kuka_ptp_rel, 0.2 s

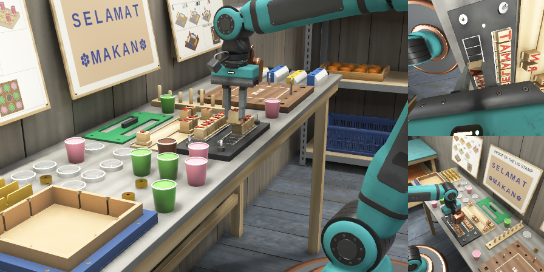R joints 13 -25 129 0 76 81, 390 -75 85, 0 0 -100, 100 -6 0, 27. Camera -34 1165 455, 36 -88 -31, -93 -38 -1

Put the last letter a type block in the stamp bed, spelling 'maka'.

PTP_REL {A1 -0.01, A2 0.40, A3 1.51, A4 0.00, A5 -1.91, A6 0.02}
GRIP(18.1)
